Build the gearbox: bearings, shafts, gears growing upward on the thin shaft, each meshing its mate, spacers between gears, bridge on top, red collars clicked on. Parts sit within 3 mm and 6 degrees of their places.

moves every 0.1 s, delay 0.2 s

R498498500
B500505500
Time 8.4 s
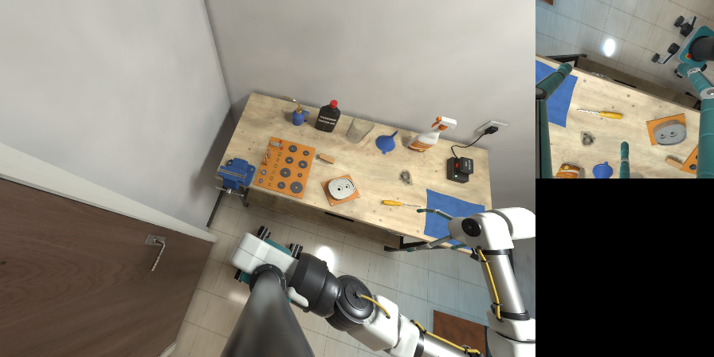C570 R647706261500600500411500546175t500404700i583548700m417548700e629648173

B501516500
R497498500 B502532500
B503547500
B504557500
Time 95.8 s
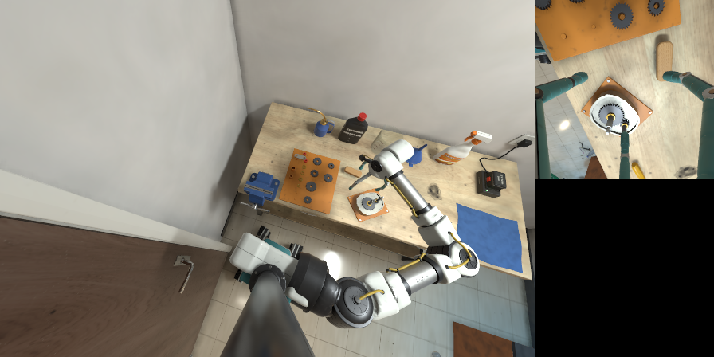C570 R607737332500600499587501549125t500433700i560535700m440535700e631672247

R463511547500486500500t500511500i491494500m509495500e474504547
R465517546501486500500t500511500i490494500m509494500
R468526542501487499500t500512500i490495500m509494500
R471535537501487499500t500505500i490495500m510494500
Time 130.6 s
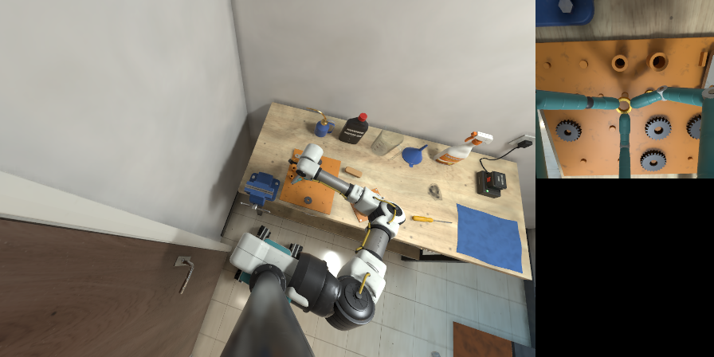C570 R542764342500600500576500565017t500485666i513507667m487507667e606691276

R547457478499507500500
R555468474499508500500
R559478472499509500500
R562487472499509500500
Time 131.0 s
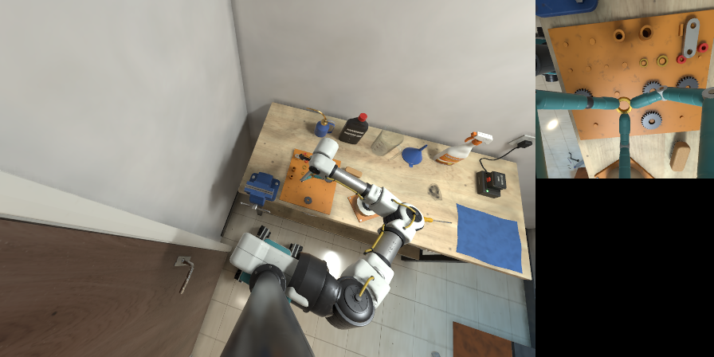C570 R555747337500600500581500558017t500485666i513507667m487507667e618682267

R563493471499509500500
R563497471500509499500
R562499471500509499500e525488445
R563499471500509499500e522486445
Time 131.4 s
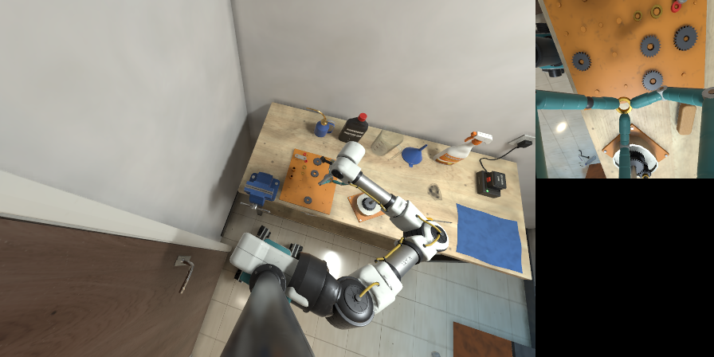C570 R576743327499600500587501549017t500485666i513507667m487507667e629679250

R563499471499509500500
R563499471499509500500
R563499471499508499500
R562500472500507499500
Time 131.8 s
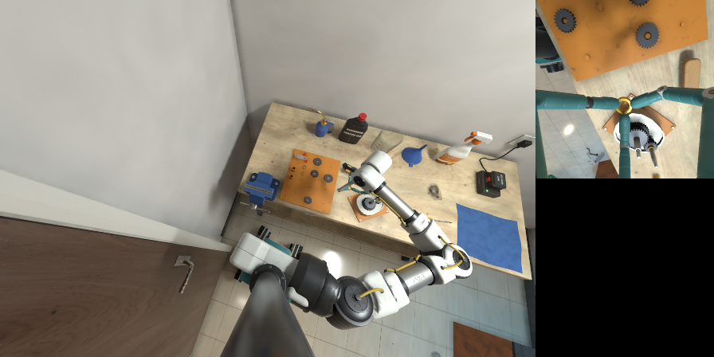C570 R598743318500600500592501540017t500485666i513507667m487507667e635675232

R559502473500506499500
R544510479
R527516487500503499500
R510514495
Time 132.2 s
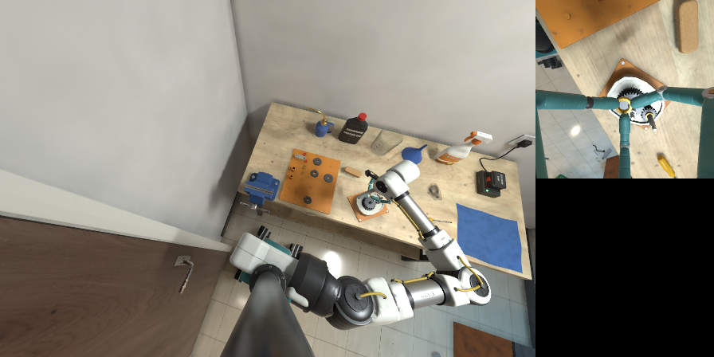C570 R619744309500600500595500532017t500485666i513507667m487507667e637672218

R502508498
hold
Rt500504497m504497498
hold
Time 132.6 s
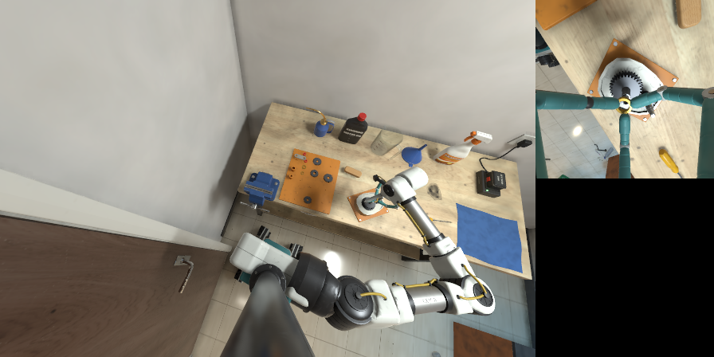C570 R624748307500600499595500530017t500485666i513507667m487507667e637672216

R499498500
hold
hold
R498497500
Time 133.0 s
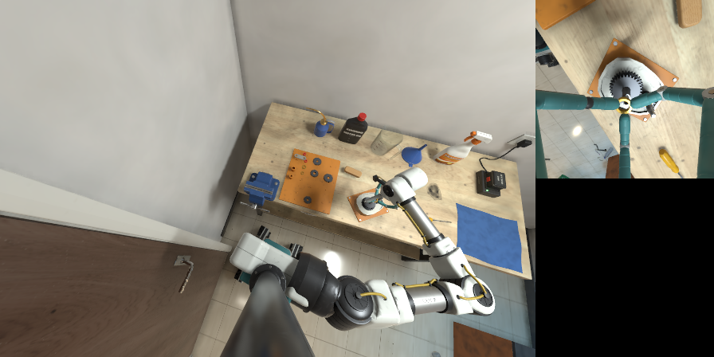C570 R624748307500600500595500530017t500485665i513508667m487508667e637672216

hold
hold
hold
R500503501
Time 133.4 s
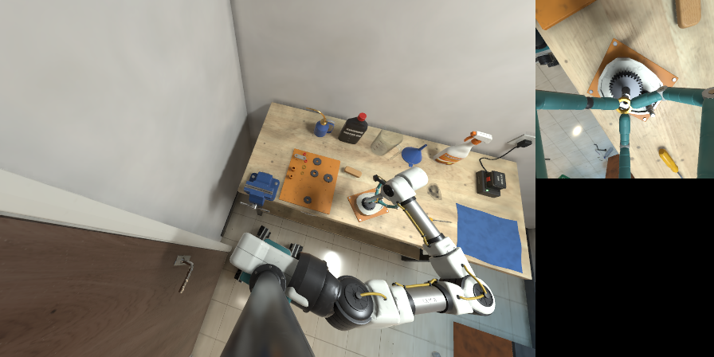C570 R624748307500600500595500530017t500485665i513508667m487508667e637672217

R502508501
R502512501
R500513500
R499514500e500501499
R498515500
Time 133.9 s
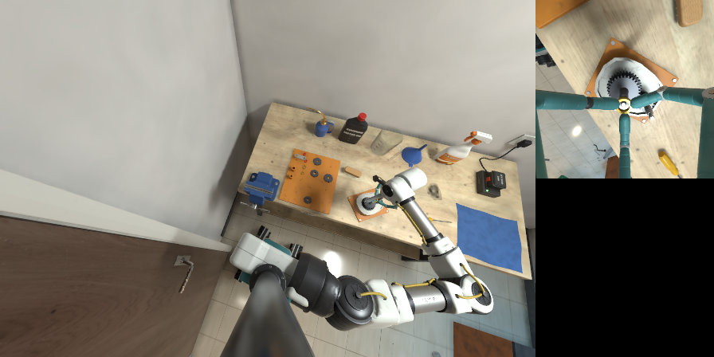C570 R625751307500600499595500530017t500485665i513508667m487508667e637674217

R499519501
R499523500
R499523500
R499517500
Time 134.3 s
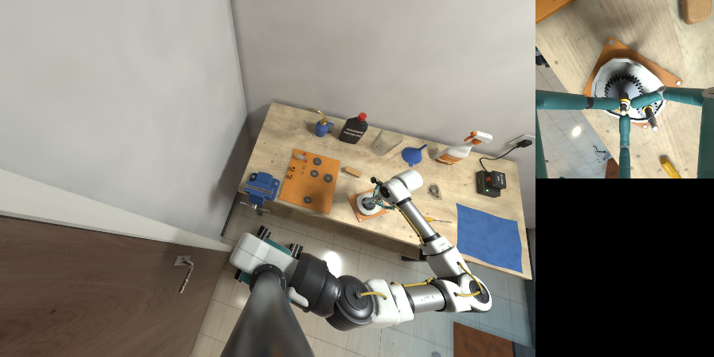C570 R625758308500600499595500530017t500486665i513508667m487508667e637675218

R499509500501500500500
hold
hold
Rt500503499i496496498
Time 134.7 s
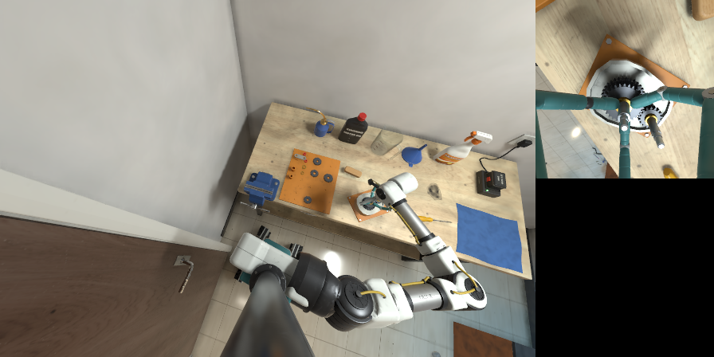C570 R625763308500600500595500530017t500486665i513508667m487508667e636677218

hold
hold
R499499500t500502500i498498499m502498499
R499497500t500500499i499500500m500500501
R498489500t500499500i501501500m499501500
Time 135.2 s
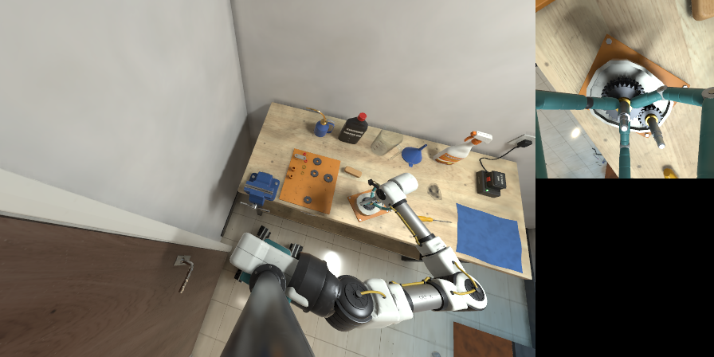C570 R625763308500600500595500530017t500485665i513507667m487507667e636677218

R497478499t500498500i502501500m498501500
R497460499t500497500i503502500m497502499
R497447499t500495501i505503500m495503500
R498443500t500495501
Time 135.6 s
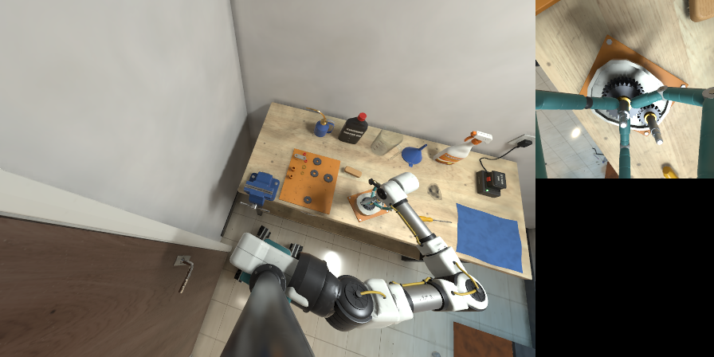C570 R625759308500600500595500530020t500484665i514508667m486508667e637675217

R498448500t500496502
R499465499
R499482499
Rm499500500
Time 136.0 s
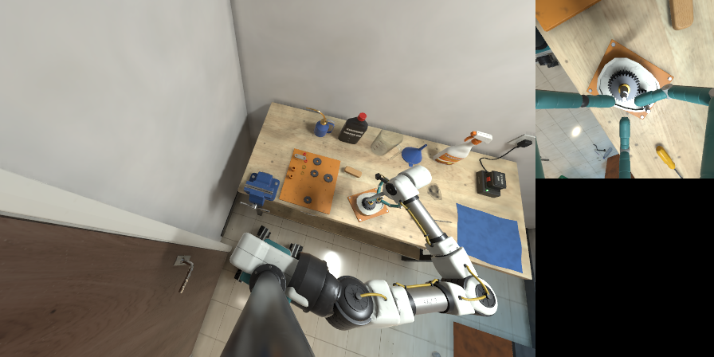C570 R625741308500600500595499530030t500478667i519511667m481511667e638669217

hold
hold
hold
hold
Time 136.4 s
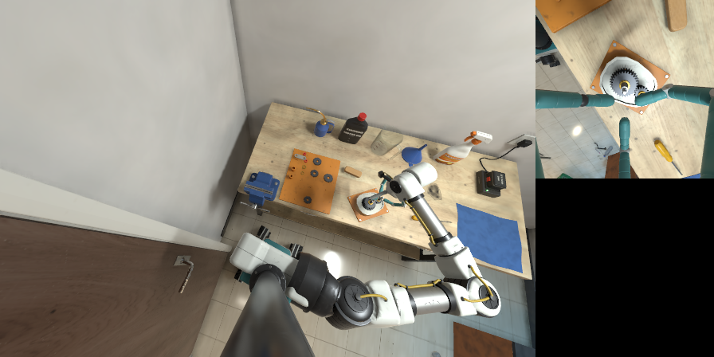C570 R625739308500600500595500530031t500478667i519511667m480511667e638669217

R498499499
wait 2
Rt500497504i503502504m498502504
Rt500481519i516509519m485509519
Rt500454530i539522531m462522531
Rt500439525i548527526m452527526
Rt500451512i540523513m460523513
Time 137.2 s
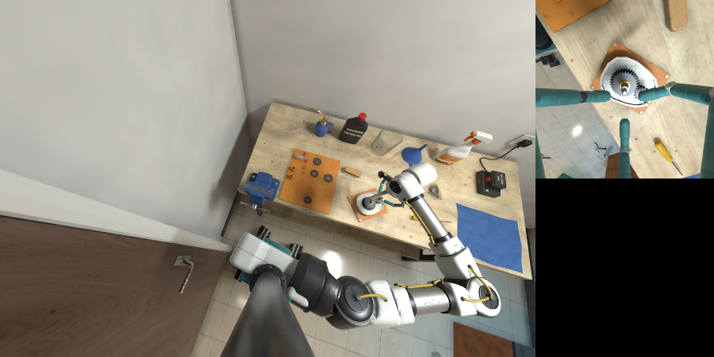C570 R625739307500600500595500530075t500455688i538522688m463522688e638669217

Ri526515502m473516502
Rt500491499i513508499m487508499
Rt500497499
hold
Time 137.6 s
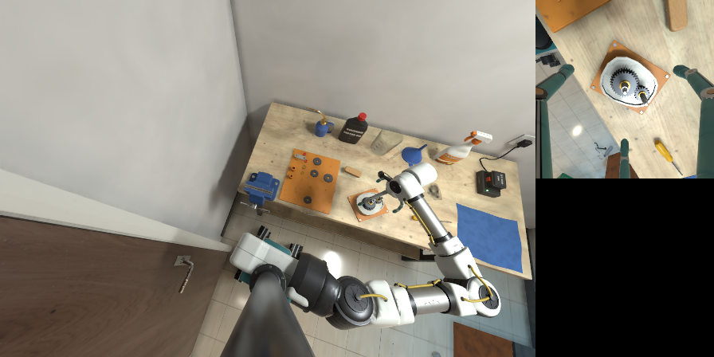C570 R625739307500600500595500530175t500406700i582547700m417548700e638669217

R491498500500499500500t500505500i495497500m505497500
R477495502500498500500t500511500i490494500m510494500
R459494503500496500500t500512500i490494500m510494500e499500512
R444494505500494500500t500511500i490495500m509495500e499501516
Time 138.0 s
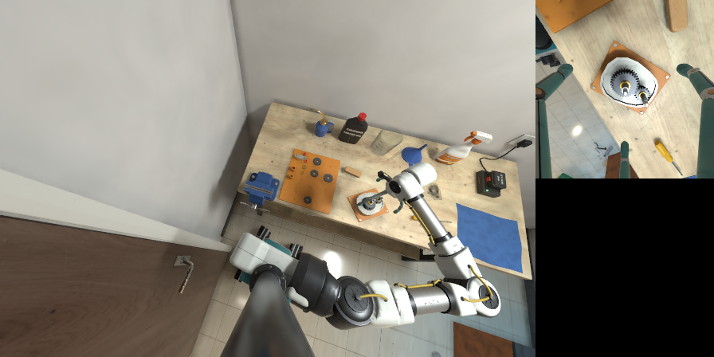C570 R622738308500600500595500531167t500410700i578545700m422545700e638669217

R434496505500493500500t500512500i490494500m510495500
R431498505500492500500t500512500i490494500m510495500
R430499505500492500500t500511500i490494500m509494500
R430499505500492500500t500512500i490494500m509494500
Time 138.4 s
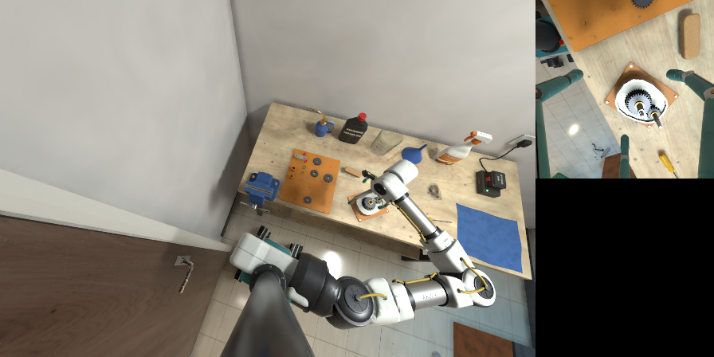C570 R603737309500600500592500538136t500426700i564537700m435538700e637671225

R430500505499491501500t500512500i490494500m509494500
R430502505499491501500t500511500i490494500m510495500
R431507505500491501500t500512500i490494500m510495500e484514542
R432512505500491500500t500512500i490494500m510494500e481515543
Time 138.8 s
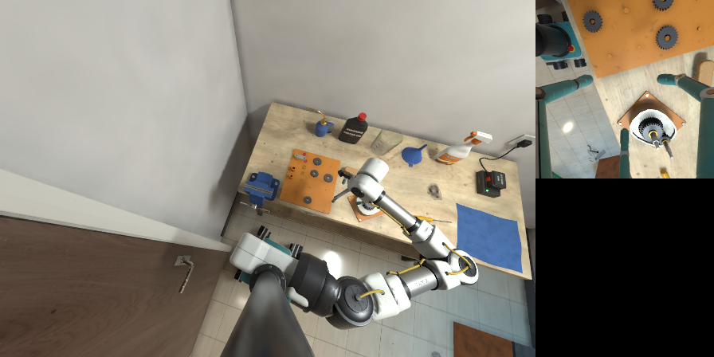C570 R580738311500600500588500547107t500441700i552530700m447531700e633676239

R435521505500491500500t500510500i490494500m510494500
R440530505500492500500t500505500i496498500m504497500
R450541504500492501500t500503500i496498500m504498500
R461549503501493501500t500503499i496498499m504498499
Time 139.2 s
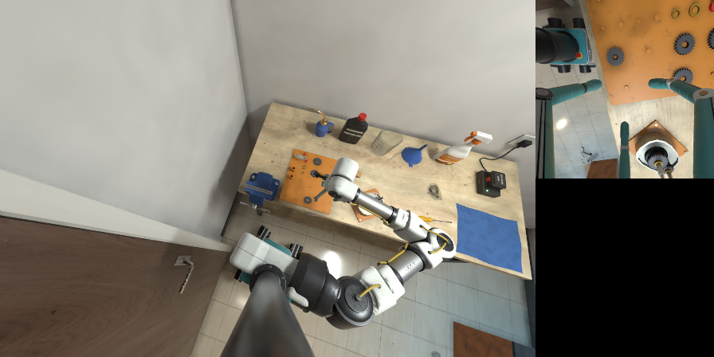C570 R558744313501600499583500556081t500454700i541523700m458524700e626682254

R474550500501494501500t500508499i490494499m510495499
R485543499501496500500t500501500i499499500m501499500
R494529499t500497501i503502501
hold
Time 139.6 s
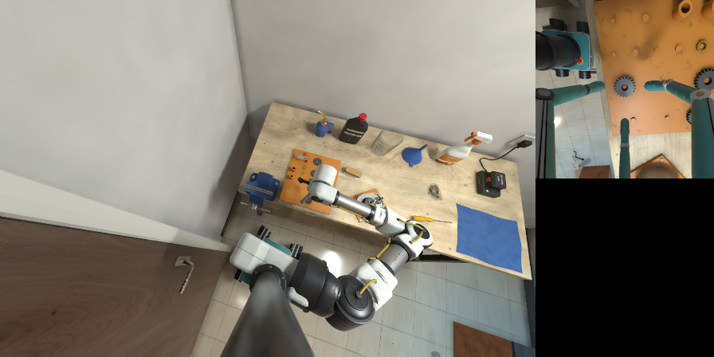C570 R548760313500600499578500562067t500460699i534519699m465521699e620693257

R499505500t500498500m499501500
R499500500
hold
hold
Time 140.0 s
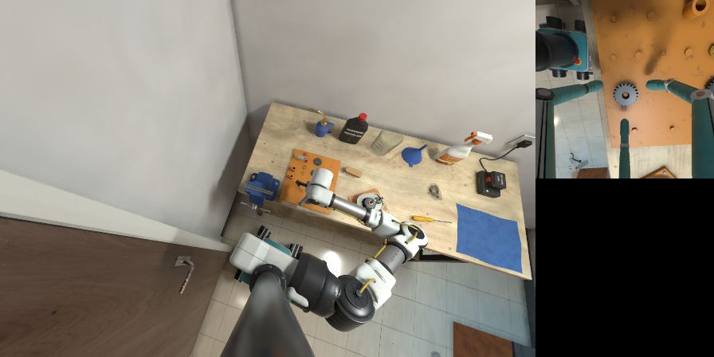C570 R548764313500600500578500563077t500455699i539523700m461523699e619695257

R499506500t500503500i497498500m502498500
R500512500t500505500i496497500m504497500
R500514500t500505500i495497500
R499509500t500505500i495497500m504498500
R499504500t500505500i495497500m505498500
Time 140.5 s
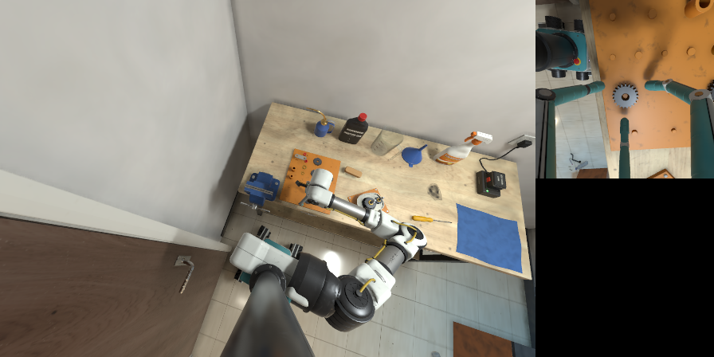C570 R548768313500600500578500563068t500460700i535520700m464520700e619696256

Rt500505500i495497500m505498500
Rt500505500i495497500m504498500
Rt500505500i495497500m504497500
Rt500505500i495497500m504497500
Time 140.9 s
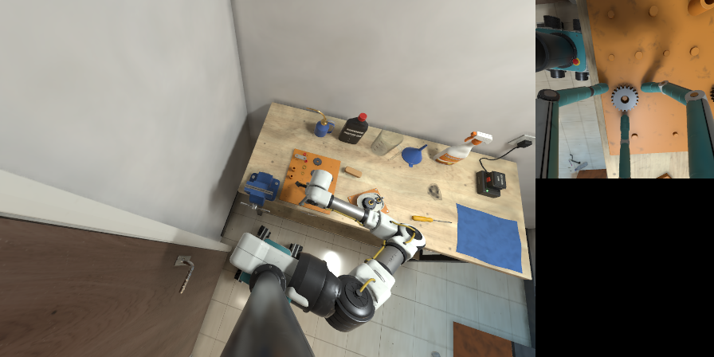C570 R548769314500600500578500563056t500466700i530517700m470518700e618697256

Rt500505500i495497500m504497500
Rt500505500i495497500m505497500
Rt500505500i495497500m505498500
Rt500505500i495497500m505498500
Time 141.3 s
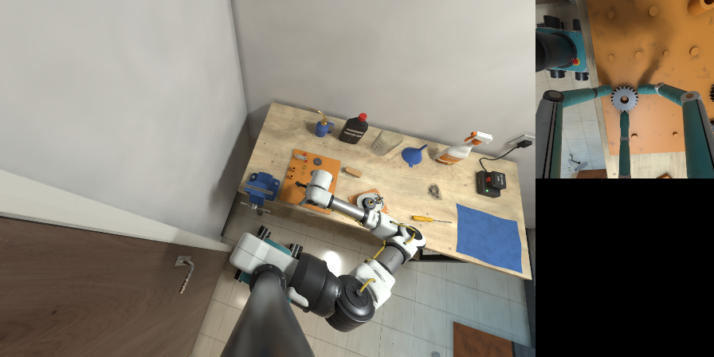C570 R548769314500600500578500563043t500472700i524514700m474514700e618697256

Rt500502499i496498499m503498499
Rt500507498i489494497m509494497
Rt500512496i483490494m516490495
R499498499t500515496i481489493m518490494
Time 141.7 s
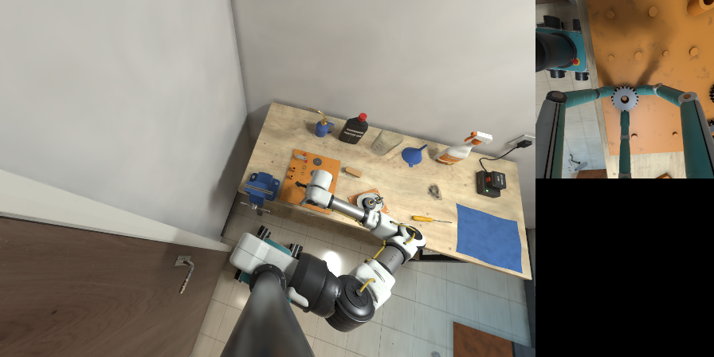C570 R548769314500600500578500563040t500474699i523513700m476513700e618697256

R499497499t500514496
R499495499
R498493500i483489494e503493501
R498487500i483488494
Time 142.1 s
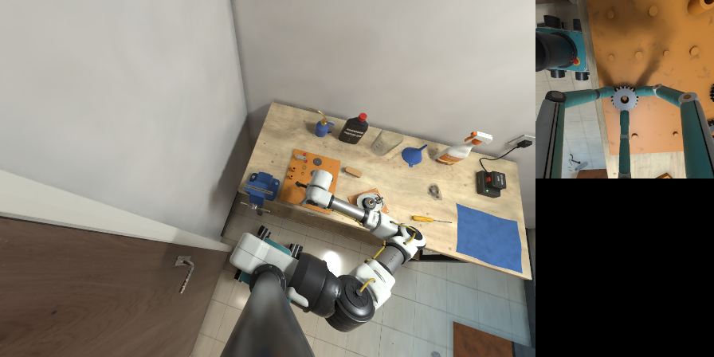C570 R548768313500600500578500563038t500475699i521513699m477513699e619696256

R499480500
R503465500500498500500
R510451499500495500500
R522443499500492500500
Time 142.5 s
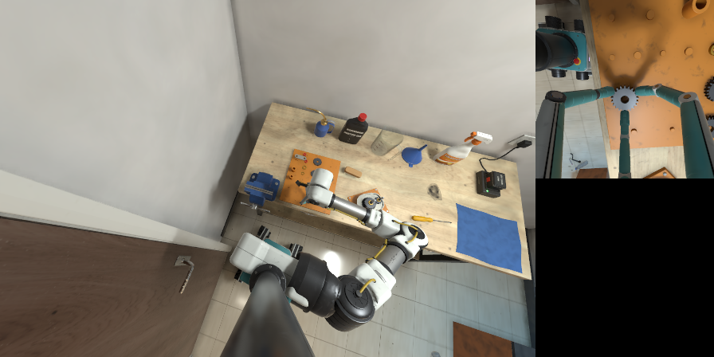C570 R548763313500600500578500563038t500475699i522513699m478513699e620693257

R535444498499489500500
R549453497499487500500
R559464497499485500500
R566476496500484500500
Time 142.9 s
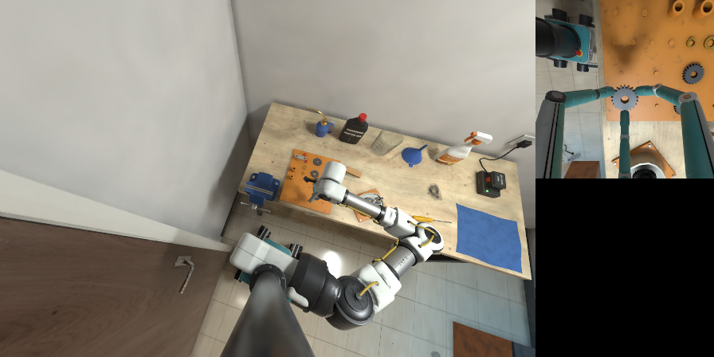C570 R559745313500600500570500571038t500475699i522513699m478513699e627682253

R569484496500484499500
R570491497500484499500e518480455
R571495497500483499500e515482456
R571498497500483499500e512483459
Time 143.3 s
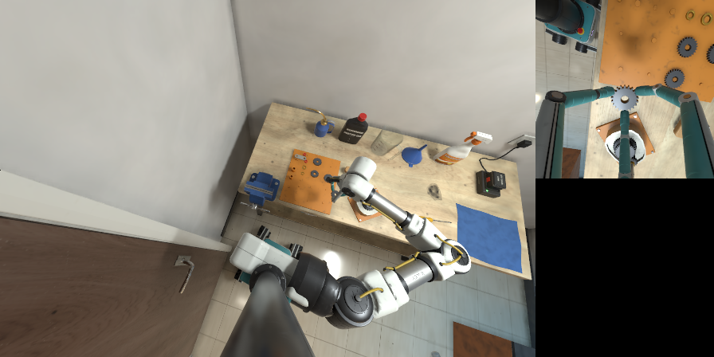C570 R582738312500600500556500583038t500475699i522513699m478513699e634674238

R571498497500483499500
R571498497500484499500i483487494m516490495
R570498497500485499500
R570499496500486499500
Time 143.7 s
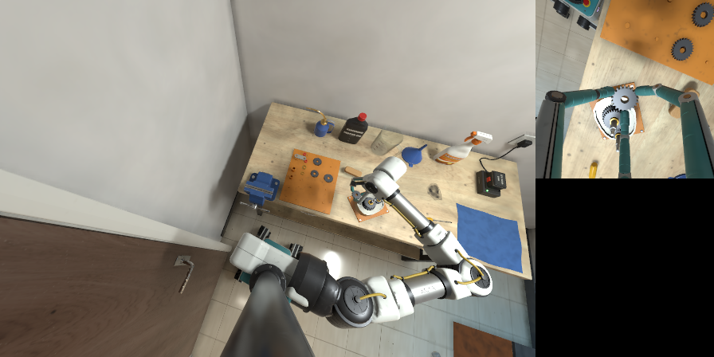C570 R606738312500600500538500592038t500475699i522513699m478513699e637668226

R567501496500488499500
R556505497500491499500
R540509498500494499500
R522507499
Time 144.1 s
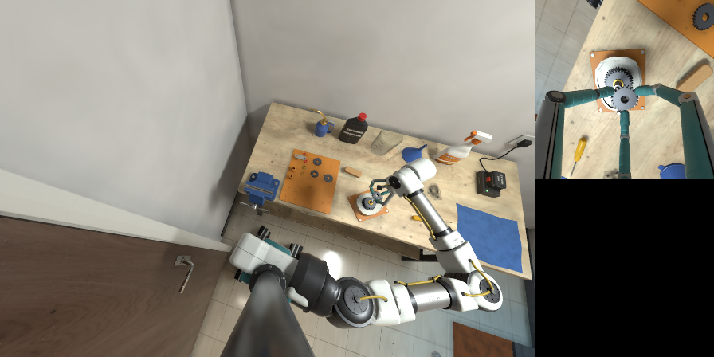C570 R629739311500600500524500597038t500475699i522512699m478513699e638667220

hold
hold
hold
hold
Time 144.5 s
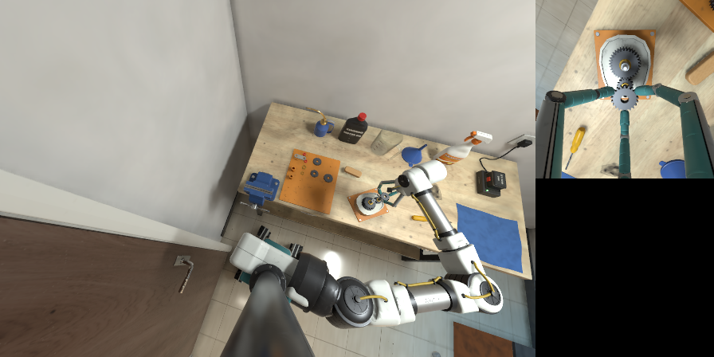C570 R635741311500600500522500598038t500475699i522512699m478513699e638667219

hold
R498504500500499501500
R499510500
R499514500501500502500
R499516500
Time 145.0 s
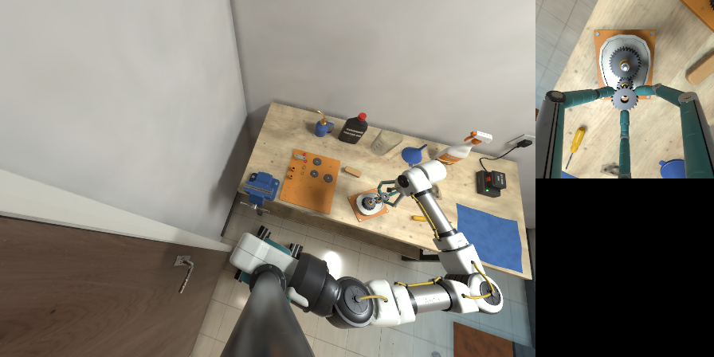C570 R635741311500600500521500598038t500475699i522512699m478513699e638668219

R499518499
R498521499500500500500
R498521500
R497518500
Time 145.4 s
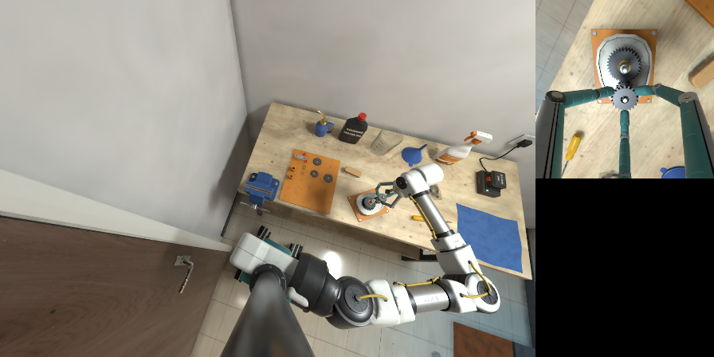C570 R635748311499600501521500598038t500475699i522512699m478513699e637670219

R498510500
hold
Rt500513497i484486494
hold
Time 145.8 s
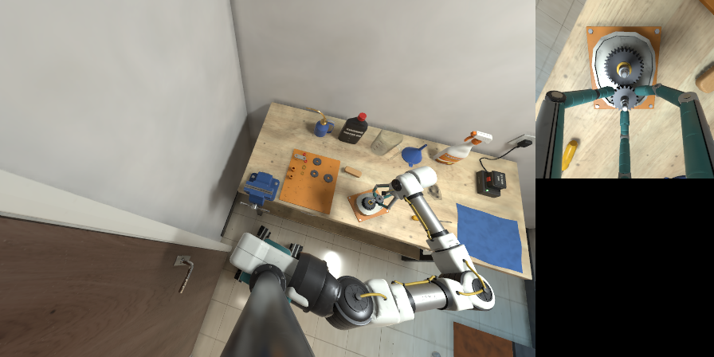C570 R635754311498600500521500598038t500475699i522512699m478513699e637672219

hold
hold
Rt500507498i491494497m507495498
R499496499t500501500i499500500m499500500e501495499
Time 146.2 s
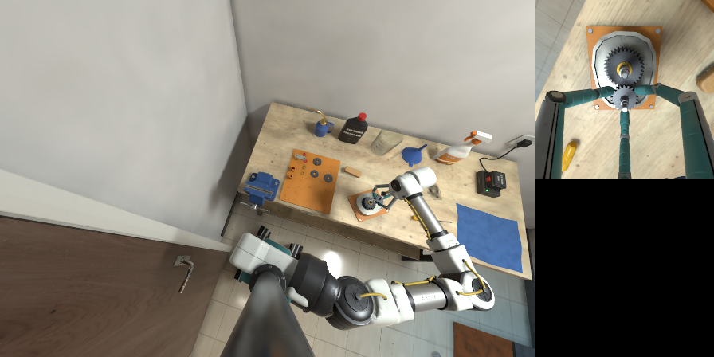C570 R635754311499600500521500598038t500474699i522511699m478513699e637672219

R499487499t500499500i501501500
R498476500t500499500i501501500m499501500
R492463504t500498500i502500500m499501500
R483456509500499500500t500496500i504502500m497502500
